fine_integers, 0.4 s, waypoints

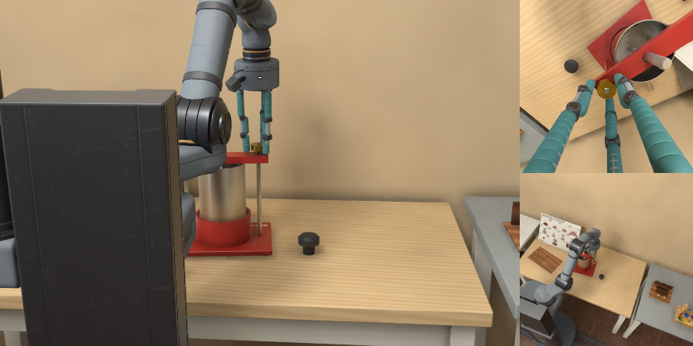R 571 -166 245, 0 -1 -100, -20 98 -1, 41. Base. Camera -1083 -338 723, 95 10 -31, 10 -100 -1
57146,-16626,24533,-3205,31215,-100,4111,0,0,0

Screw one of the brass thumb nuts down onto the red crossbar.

57157,-16621,24538,-15883,27125,-77,4113,0,-24,1
